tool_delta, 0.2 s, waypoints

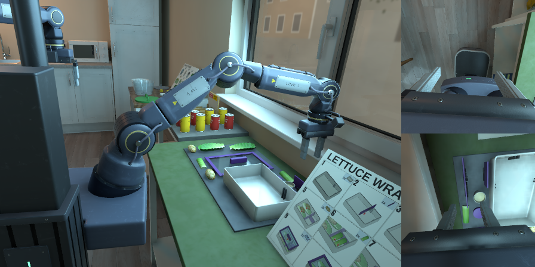R 393 360 802, 0 100 0, -95 0 -31, 48. L -518 187 967, 0 100 0, 98 0 18, 110. Base. Camera 530, 2 35 94, 100 -5 0

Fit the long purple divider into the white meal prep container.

R512495549500500500475 L500500500500500500500 B500500500
